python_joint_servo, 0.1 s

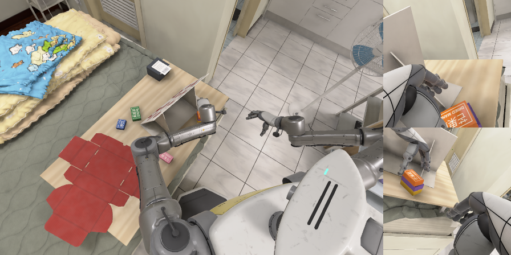R joints 6 93 -56 133 -1 -30 91, 428 -369 261, 3 13 -99, 99 15 5, 104, tips 9 -10 133, 25 111 135, 6 113 135, -11 113 131. L joints 57 14 -79 88 18 -66 91, 623 -152 213, 0 -20 -98, -99 15 -3, 104, tips 9 10 133, 25 -112 135, 6 -113 135, -12 -113 132. Torso joints 801. Base. Camera 172 216 1140, 36 -24 -90, -35 -93 11
right.servo_j([0.099, 1.630, -0.977, 2.321, -0.016, -0.525, 1.593])
right.gripper.move(0.104)
right.move_thumb(0.009, -0.010, 0.133)
right.move_index(0.025, 0.111, 0.135)
right.move_middle(0.006, 0.113, 0.135)
right.move_ring(-0.011, 0.113, 0.131)
left.servo_j([0.987, 0.239, -1.386, 1.528, 0.320, -1.160, 1.586])
left.gripper.move(0.104)
left.move_thumb(0.009, 0.010, 0.133)
left.move_index(0.025, -0.112, 0.135)
left.move_middle(0.006, -0.113, 0.135)
left.move_ring(-0.012, -0.113, 0.132)
torso.move(0.801)
base.move(0.000, 0.000, 0.000)

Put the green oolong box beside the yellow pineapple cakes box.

right.servo_j([0.099, 1.630, -0.977, 2.324, -0.016, -0.529, 1.592])
right.move_index(0.025, 0.113, 0.135)
left.servo_j([0.978, 0.344, -1.368, 1.746, 0.331, -1.283, 1.598])
left.move_thumb(0.009, 0.011, 0.133)
left.move_index(0.025, -0.113, 0.135)
